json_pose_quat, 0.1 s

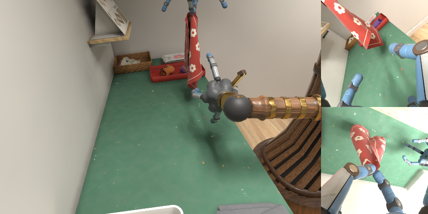R 660 -130 487, 6 13 -99, 41 90 14, 0, tips 0 -10 179, 141 0 160, -1 9 176, -140 0 160. L 645 129 210, 2 -97 -26, -100 -3 0, 90, tips 0 55 179, 139 0 161, 0 -55 179, -140 0 160. Base. Camera 867 926 644, 0 -85 -52, -99 7 -10
{"right": {"position": [0.660, -0.130, 0.487], "rotation": [0.015, 0.210, 0.975, 0.068], "gripper": 0.000, "thumb": [0.000, -0.010, 0.179], "index": [0.141, 0.000, 0.160], "middle": [-0.001, 0.009, 0.176], "ring": [-0.140, 0.000, 0.160]}, "left": {"position": [0.645, 0.129, 0.210], "rotation": [0.425, 0.568, -0.554, 0.436], "gripper": 0.090, "thumb": [0.000, 0.055, 0.179], "index": [0.139, 0.000, 0.161], "middle": [0.000, -0.055, 0.179], "ring": [-0.140, 0.000, 0.160]}, "base": [0.000, 0.000, 0.000]}

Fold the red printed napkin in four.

{"right": {"thumb": [0.000, -0.006, 0.176], "middle": [0.000, -0.001, 0.171]}, "left": {"index": [0.140, 0.000, 0.160], "middle": [0.000, -0.054, 0.179]}}
